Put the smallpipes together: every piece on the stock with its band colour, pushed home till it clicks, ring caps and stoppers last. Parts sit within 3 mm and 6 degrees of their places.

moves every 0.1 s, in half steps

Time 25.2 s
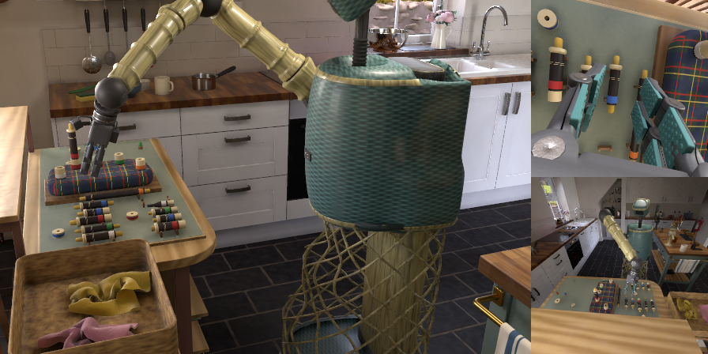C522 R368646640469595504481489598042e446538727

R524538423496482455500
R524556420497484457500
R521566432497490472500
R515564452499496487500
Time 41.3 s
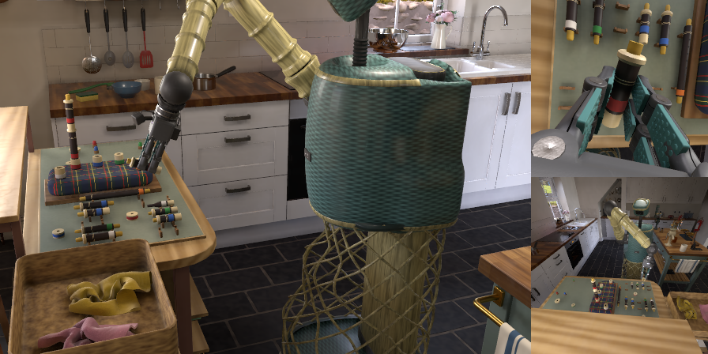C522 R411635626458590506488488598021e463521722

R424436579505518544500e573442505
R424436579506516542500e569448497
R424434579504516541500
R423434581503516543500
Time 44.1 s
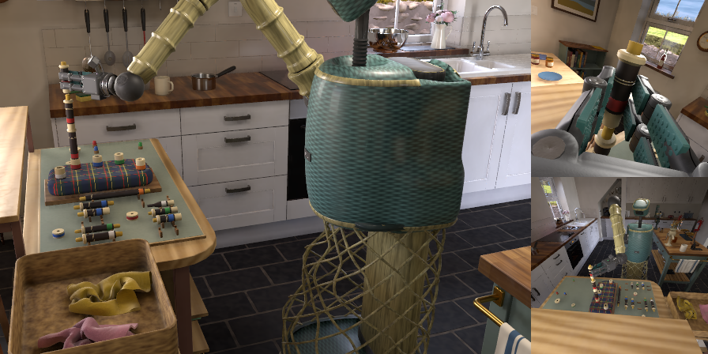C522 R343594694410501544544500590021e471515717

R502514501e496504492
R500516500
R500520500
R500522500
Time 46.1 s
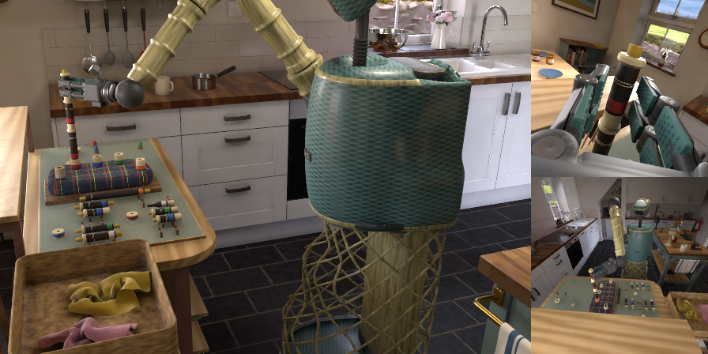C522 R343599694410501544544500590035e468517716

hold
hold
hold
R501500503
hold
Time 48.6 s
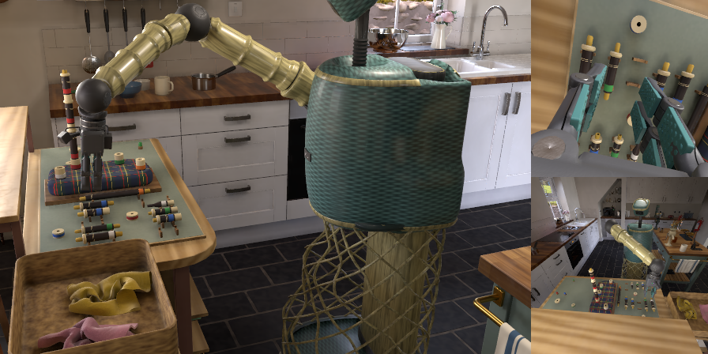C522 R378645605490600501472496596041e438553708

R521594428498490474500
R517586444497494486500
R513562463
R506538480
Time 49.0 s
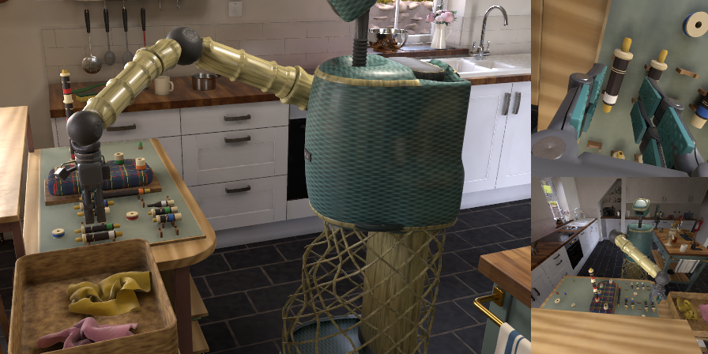C522 R381662594500600500468500595041e433569697

R501518491500500500500
hold
hold
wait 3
R501500503
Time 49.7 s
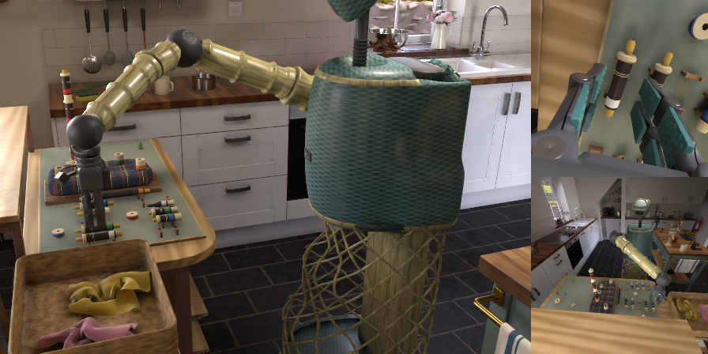C522 R381663593500600500468500595041e432571696

hold
R499498502
hold
hold
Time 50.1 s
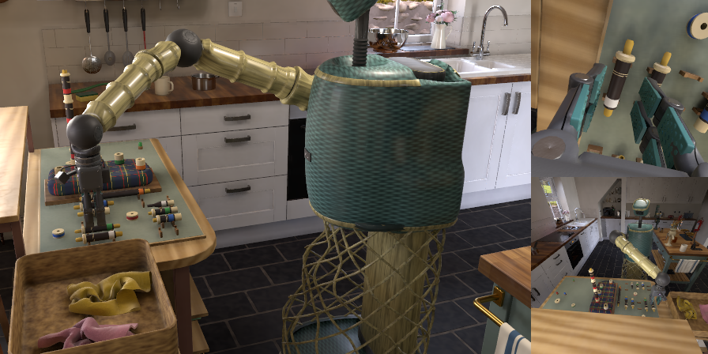C522 R381663593500600500468500595041e432570696

R502516501
R503534499
R501546498
R501544498e496516492
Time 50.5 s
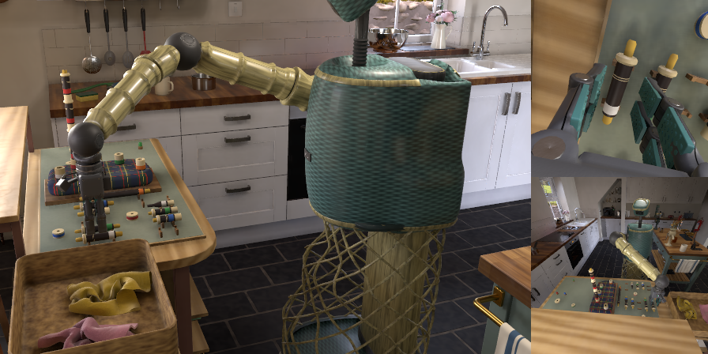C522 R381669593500600500468500595041e431574695

R500534500e497512493
R500522500
R500512500
hold
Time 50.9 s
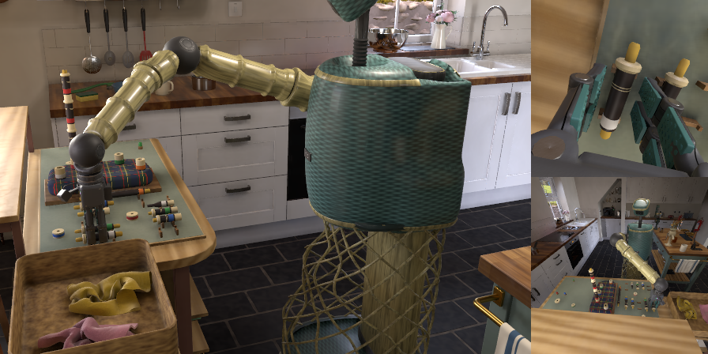C522 R381675593500600500468500595041e431576694

hold
hold
R501500498
hold
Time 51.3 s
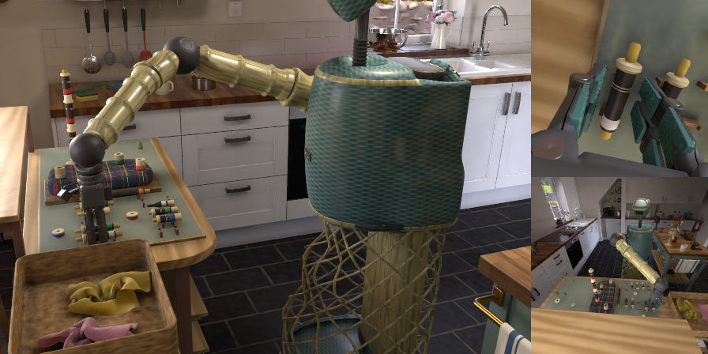C522 R381675593500600500468500595041e431576694

R501500498
R501500498
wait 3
R500500500500500500460
hold
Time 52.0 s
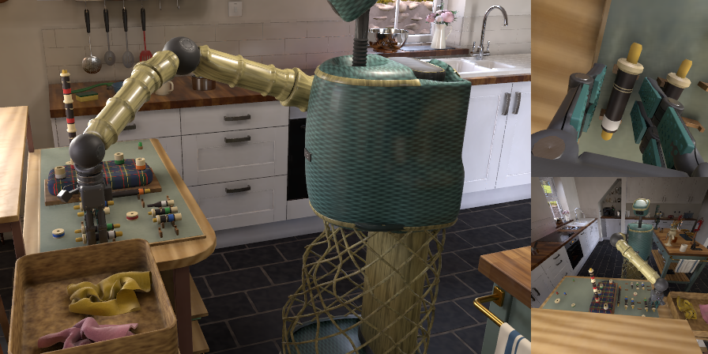C522 R381675593500600500468500595039e431576694

hold
hold
hold
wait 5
R502498501
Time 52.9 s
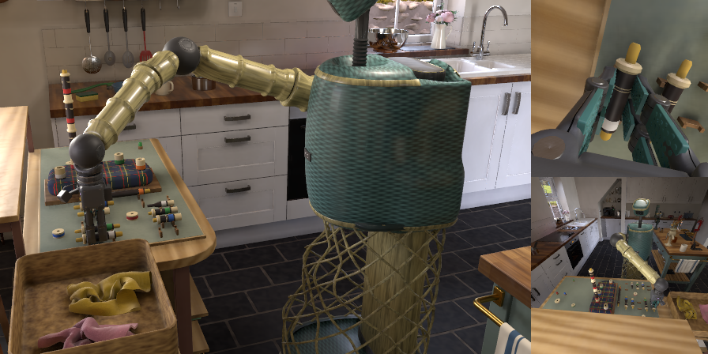C522 R381675593500600500468500595019e431576694

hold
hold
hold
R500482500
R499458502499500502500
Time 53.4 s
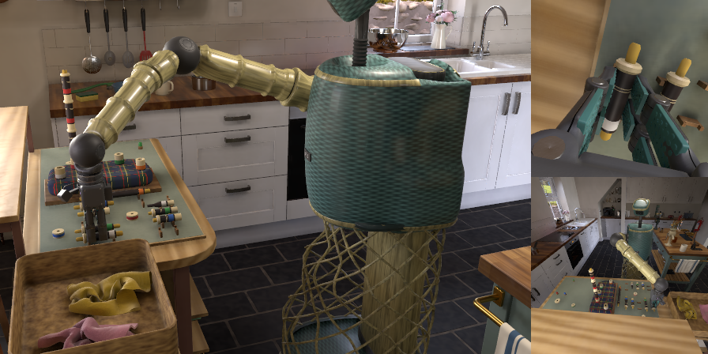C522 R381674593500600500468500595019e431575694

R495424508500504512500
R488400518499506523500
R484396532497510537500
R478410545496512546500
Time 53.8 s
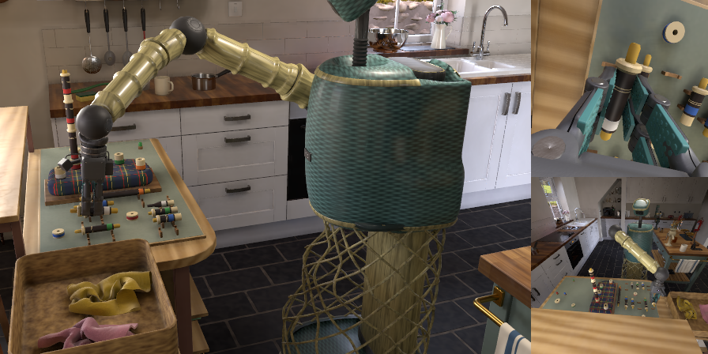C522 R379655597483599499473496596019e437558700

R469430561498512551500e567384525
R467450576499512549500e573392517
R463466588499514549500e574404508
R461476599498514551500
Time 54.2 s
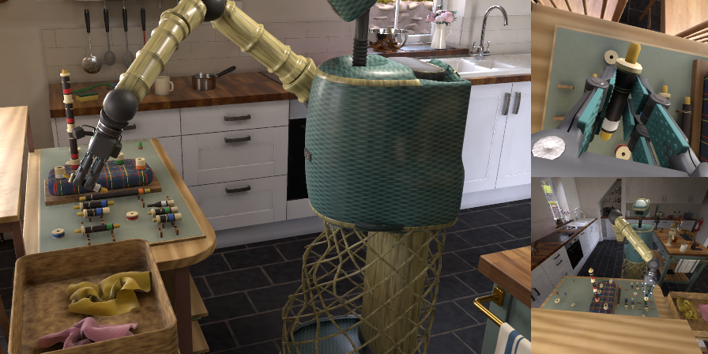C522 R371643613447585500485490598019e452535704

R461484603498514551500
R461486603498514551500
R461488603498514551500
R461488603499514552500
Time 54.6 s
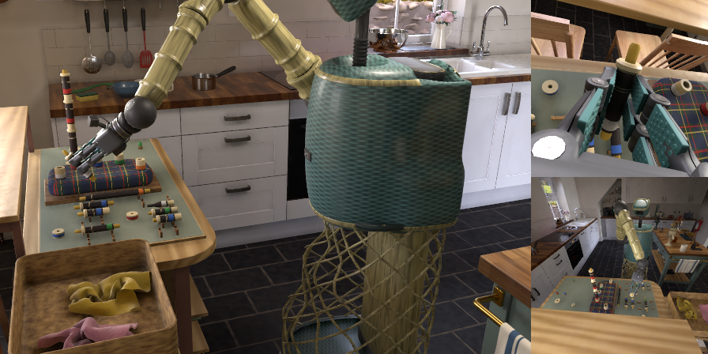C522 R363639636419559505499490600019e466522699

R461486603499514552500
R459486602498514551500
R452490595496514550500e460536502
R442498584497514548500e451550491
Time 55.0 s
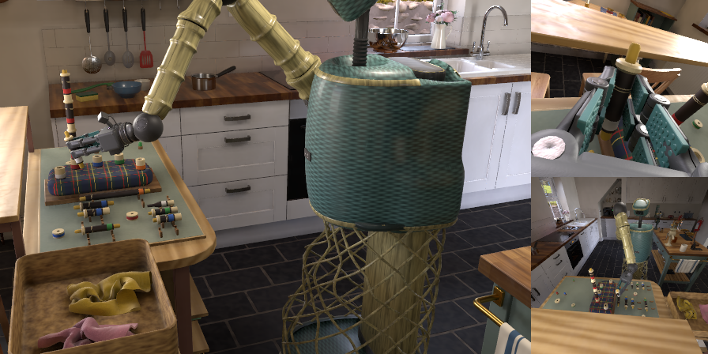C522 R353636659404525513512495599019e462526701

R436506561498510539500e447558486
R434514538500508529500e449560486
R448514521500506519500e461550486
R465512510500504512500
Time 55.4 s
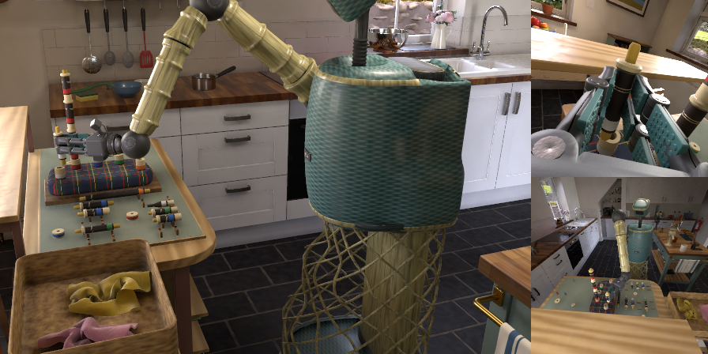C522 R340638669402504519519499598019e452537698

R478506505500502507500
R487504501
hold
R498500499
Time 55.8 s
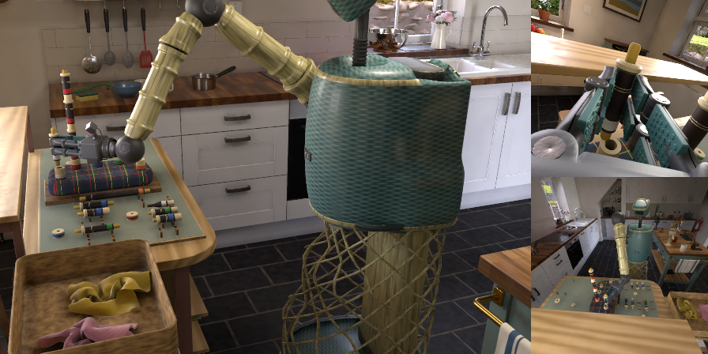C522 R337639670402501520520500598019e449540698

hold
R499498497
R501500498
R501502506
R501504513
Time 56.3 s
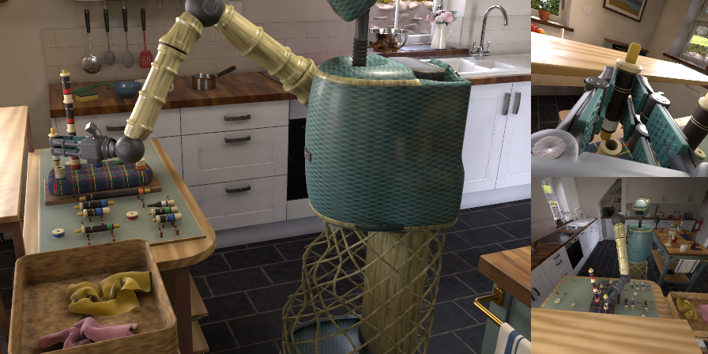C522 R337639670402501520520500598019e449540698

R503506514e492504516
R503508509e486508524
R501512506e482514527
R499516502e482516524
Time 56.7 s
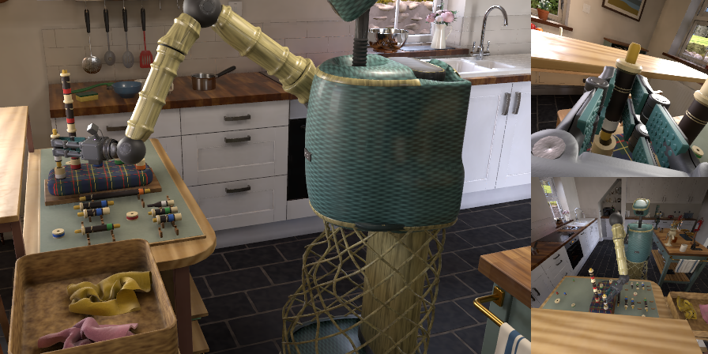C522 R337641673402501520520500598019e447542703

R500518500e485518512
R502518501
R502520501
R500526500
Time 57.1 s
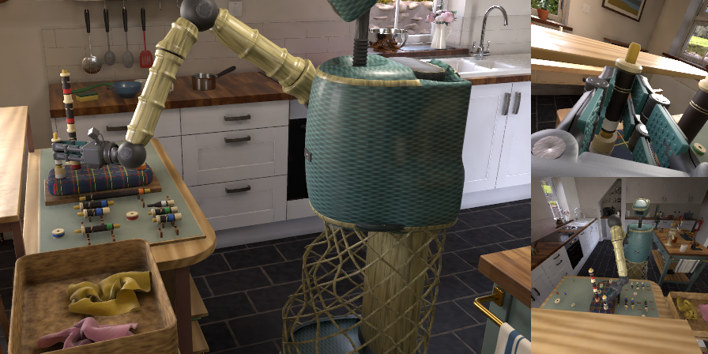C522 R337645673402500520520500598019e444545704

R500530500499500497500
R501530498499500494500
R498530499
hold
